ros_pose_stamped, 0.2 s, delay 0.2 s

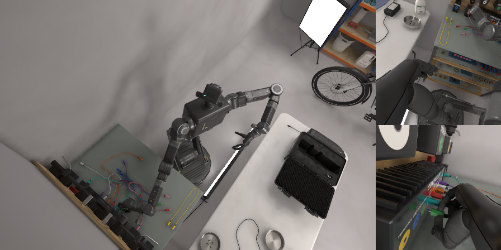R 214 -785 35, -19 -60 -78, -86 -28 42, 0, tips 17 37 105, 18 59 108, 7 45 62, -10 43 56, -22 42 51. L 236 134 258, -63 -41 -66, -71 65 27, 96, tips 15 12 123, 21 -106 124, 4 -106 125, -13 -107 122, -28 -104 102. Base. Camera 539 -696 1720, -35 35 -87, 53 84 13
right_pose: {position: {x: 0.2136, y: -0.7848, z: 0.0352}, orientation: {x: 0.796, y: -0.507, z: 0.086, w: 0.320}}
right_gripper: {position: 0.0001}
right_thumb: {thumb_x: 0.0166, thumb_y: 0.0370, thumb_z: 0.1051}
right_index: {index_x: 0.0184, index_y: 0.0592, index_z: 0.1078}
right_middle: {middle_x: 0.0066, middle_y: 0.0451, middle_z: 0.0623}
right_ring: {ring_x: -0.0101, ring_y: 0.0435, ring_z: 0.0556}
right_little: {little_x: -0.0219, little_y: 0.0419, little_z: 0.0507}
left_pose: {position: {x: 0.2359, y: 0.1339, z: 0.2577}, orientation: {x: 0.414, y: -0.812, z: 0.045, w: 0.409}}
left_gripper: {position: 0.0960}
left_thumb: {thumb_x: 0.0150, thumb_y: 0.0120, thumb_z: 0.1231}
left_index: {index_x: 0.0211, index_y: -0.1057, index_z: 0.1242}
left_middle: {middle_x: 0.0040, middle_y: -0.1062, middle_z: 0.1253}
left_ring: {ring_x: -0.0125, ring_y: -0.1069, ring_z: 0.1215}
left_little: {little_x: -0.0281, little_y: -0.1044, little_z: 0.1022}
base: {forward: 0.0000, left: 0.0000, turn_left: 0.000}

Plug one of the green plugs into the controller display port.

right_pose: {position: {x: 0.2164, y: -0.7918, z: 0.0343}, orientation: {x: 0.793, y: -0.513, z: 0.081, w: 0.317}}
right_gripper: {position: 0.0000}
right_thumb: {thumb_x: 0.0222, thumb_y: 0.0643, thumb_z: 0.0832}
right_index: {index_x: 0.0252, index_y: 0.0298, index_z: 0.0836}
right_middle: {middle_x: 0.0066, middle_y: 0.0451, middle_z: 0.0622}
right_ring: {ring_x: -0.0102, ring_y: 0.0437, ring_z: 0.0554}
right_little: {little_x: -0.0211, little_y: 0.0411, little_z: 0.0513}
left_pose: {position: {x: 0.2364, y: 0.1336, z: 0.2577}, orientation: {x: 0.415, y: -0.812, z: 0.045, w: 0.408}}
